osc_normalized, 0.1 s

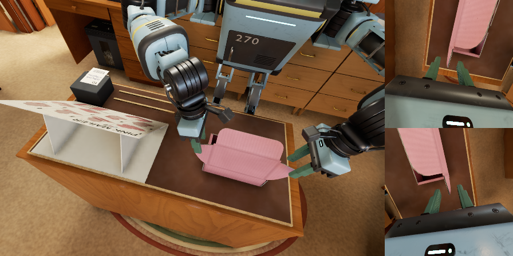R 617 -131 182, 5 25 -97, 100 -1 5, 40. L 617 130 186, 5 -26 -96, -100 0 -6, 40. Base. Camera 894 -115 625, -58 -9 -81, -25 97 7

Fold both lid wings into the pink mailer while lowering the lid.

[0.000, 0.012, -0.048, 0.000, 0.000, 0.000, 0.27, 0.000, -0.014, -0.045, 0.000, 0.000, 0.000, 0.27, 0.000, 0.000, 0.000]
